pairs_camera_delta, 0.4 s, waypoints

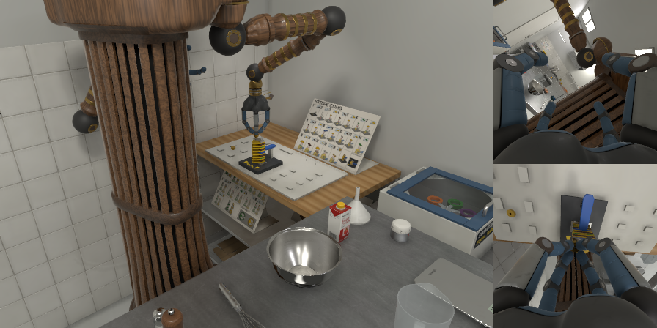R 48 -166 1846, 3 90 44, 0 44 -90, 14, tips 0 -17 179, 17 0 179, 0 17 179, -17 0 179. L -256 -428 1647, 65 2 -76, 1 -100 -1, 138, tips 0 79 179, 78 0 179, 0 -79 179, -78 0 179. Base. Camera 1714, -2 -90 -44

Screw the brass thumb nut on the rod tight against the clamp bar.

R: position x=+1 y=+11 z=+4 rotation rx=+0.6 ry=+18.7 rz=+9.5 grip=-1 thumb thumb_x=+0 thumb_y=+0 thumb_z=+0 index index_x=+0 index_y=+0 index_z=+0 middle middle_x=+0 middle_y=+0 middle_z=+0 ring ring_x=+0 ring_y=+0 ring_z=+1 | L: position x=+0 y=+0 z=+0 grip=+1 thumb thumb_x=+0 thumb_y=+0 thumb_z=+0 index index_x=+0 index_y=+0 index_z=+0 middle middle_x=+0 middle_y=+0 middle_z=+0 ring ring_x=+0 ring_y=+0 ring_z=+0 | base forward=+0 left=+0 turn_left=+0.0
